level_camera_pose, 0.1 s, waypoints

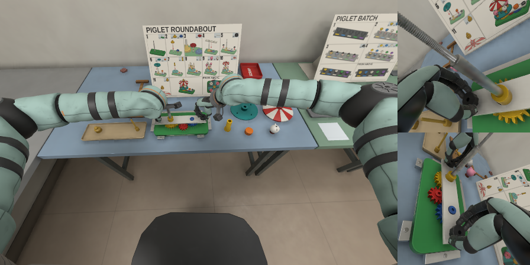R 17 460 380, 0 100 0, -81 0 59, 19, tips 15 24 104, 20 55 105, 4 55 105. L -172 460 374, 0 100 0, 51 0 -86, 20, tips 12 -23 104, 20 -55 105, 5 -55 105. Base. Head 1 46. Camera 518, 0 84 54, 100 0 0
R504615345500600500419500559019t500500500i500500500m500500500 L457615344500600500551500414020t500500500i500500500m500500500 B500500500 E500500

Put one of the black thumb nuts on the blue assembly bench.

R505615345500600500419500559005t494511497i500497499m500494497 L457615344501600500548500412005t501495499i500503499m500502499 B500501500 E501497
